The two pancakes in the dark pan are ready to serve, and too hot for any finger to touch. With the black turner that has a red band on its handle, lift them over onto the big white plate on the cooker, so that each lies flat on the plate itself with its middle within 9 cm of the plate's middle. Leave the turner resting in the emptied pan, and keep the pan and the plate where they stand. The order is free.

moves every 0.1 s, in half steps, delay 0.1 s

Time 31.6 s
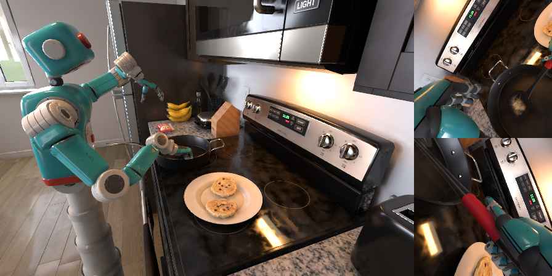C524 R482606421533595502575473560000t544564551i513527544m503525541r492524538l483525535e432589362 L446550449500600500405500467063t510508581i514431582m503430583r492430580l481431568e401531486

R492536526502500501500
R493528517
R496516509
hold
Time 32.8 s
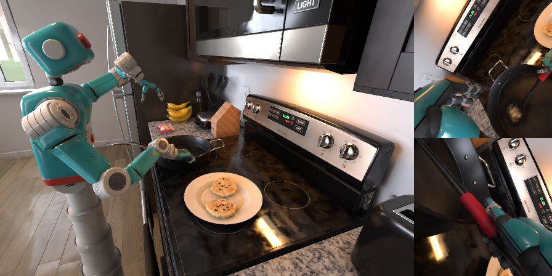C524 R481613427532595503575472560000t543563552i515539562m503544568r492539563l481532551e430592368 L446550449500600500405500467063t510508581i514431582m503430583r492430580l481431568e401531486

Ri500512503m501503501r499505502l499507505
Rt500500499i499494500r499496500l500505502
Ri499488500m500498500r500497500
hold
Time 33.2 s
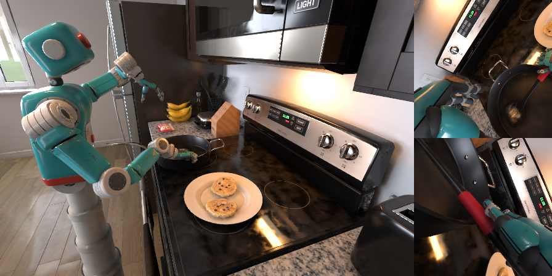C524 R481613427532595503575472560000t542563553i516559570m503556573r491553570l479544560e430592368 L446550449500600500405500467063t510508581i514431582m503430583r492430580l481431568e401531486

hold
R502486504i500498500
R506468509
R502450511
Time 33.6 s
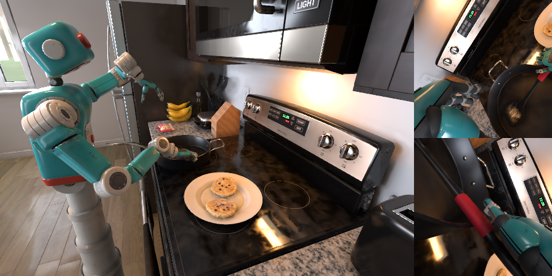C524 R481611428532595503575473560000t543563552i515553570m503556573r491552570l479545560e431591369 L446550449500600500405500467063t510508581i514431582m503430583r492430580l481431568e401531486

R494438506
R476434489
R460438470
R446448454
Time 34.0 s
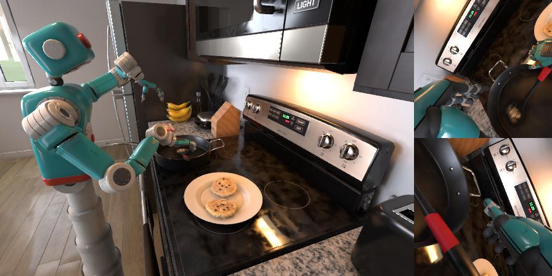C524 R479599428532595503575472560000t543563552i515553570m503556573r491552570l479545560e434589370 L446550449500600500405500467063t510508581i514431582m503430583r492430580l481431568e401531486

R439458447
R445468449
R454478457
R474488475
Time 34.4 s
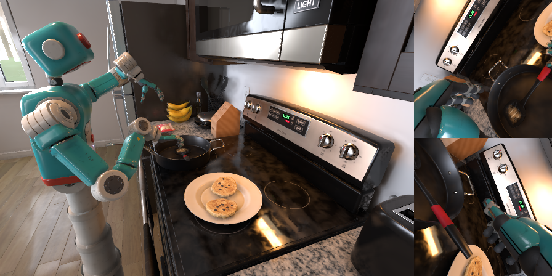C524 R468591418532595503575472560000t543563552i515553570m503556573r491552570l479545560e431590363 L446550449500600500405500467063t510508581i514431582m503430583r492430580l481431568e401531486

R490496491
hold
hold
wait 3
R499498497
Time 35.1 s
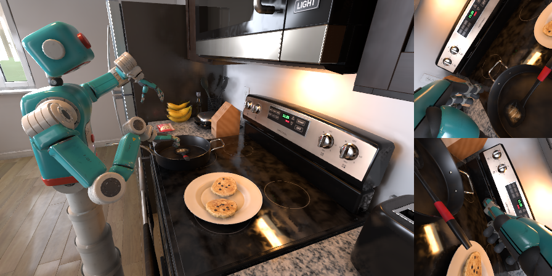C524 R466590416532595503575473560000t543563552i515553570m503556573r491552570l479545560e430591360 L446550449500600500405500467063t510508581i514431582m503430583r492430580l481431568e401531486

hold
hold
hold
hold
hold
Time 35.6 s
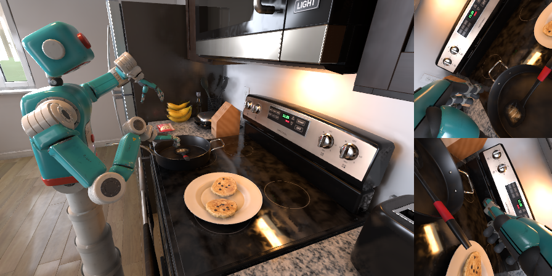C524 R466590416532595503575473560000t543563552i515553570m503556573r491552570l479545560e431590360 L446550449500600500405500467063t510508581i514431582m503430583r492430580l481431568e401531486

hold
hold
hold
hold
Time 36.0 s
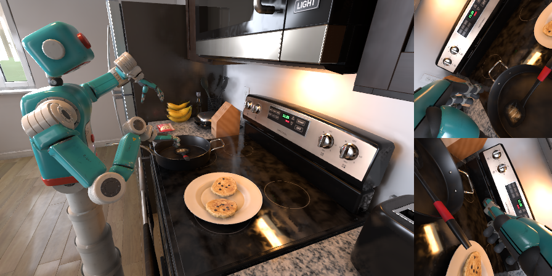C524 R466590416532595503575473560000t543563552i515553570m503556573r491552570l479545560e431590360 L446550449500600500405500467063t510508581i514431582m503430583r492430580l481431568e401531486

done
